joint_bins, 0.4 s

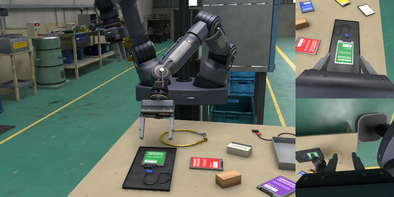R joints -28 21 -29 84 3 78 91, 472 -186 1064, -1 23 -97, -100 1 2, 42. L joints -20 70 1 62 -73 33 -104, 728 3 848, 67 6 -74, 8 -100 0, 84. Torso joints 482. Base. Camera 1692 216 1249, -94 -23 -27, -23 97 -3

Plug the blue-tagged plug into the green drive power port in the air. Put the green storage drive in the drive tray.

128 128 128 128 128 128 128 97 125 103 140 135 143 147 106 194 128 128 128 128
